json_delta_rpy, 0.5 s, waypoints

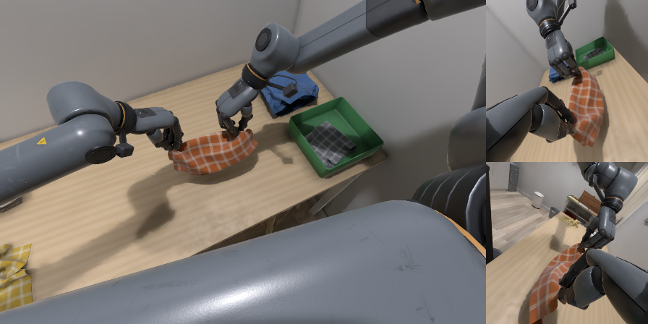R 453 -92 173, -8 -2 -100, -10 100 -1, 0, tips 16 35 124, 24 51 125, 6 50 125, -13 48 121. L 444 80 181, -9 -1 -100, -56 82 4, 0, tips 16 -42 123, 24 -56 124, 6 -46 123, -13 -48 121. Base. Camera 112 -17 661, 44 -12 -89, -26 -96 0

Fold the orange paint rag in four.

{"right": {"position": {"x": 3.2, "y": -0.3, "z": -4.6}, "thumb": {"thumb_x": 4.1, "thumb_y": 29.6, "thumb_z": -12.8}, "index": {"index_x": -1.0, "index_y": -16.7, "index_z": -7.1}, "middle": {"middle_x": 0.0, "middle_y": -9.9, "middle_z": -5.2}, "ring": {"ring_x": -0.1, "ring_y": -0.1, "ring_z": 0.0}}, "left": {"position": {"x": 2.3, "y": 0.4, "z": -5.1}, "thumb": {"thumb_x": 4.0, "thumb_y": -25.2, "thumb_z": -12.1}, "index": {"index_x": -1.0, "index_y": 15.0, "index_z": -6.1}, "middle": {"middle_x": 0.0, "middle_y": 3.3, "middle_z": -2.3}, "ring": {"ring_x": -0.5, "ring_y": -0.7, "ring_z": -0.1}}}
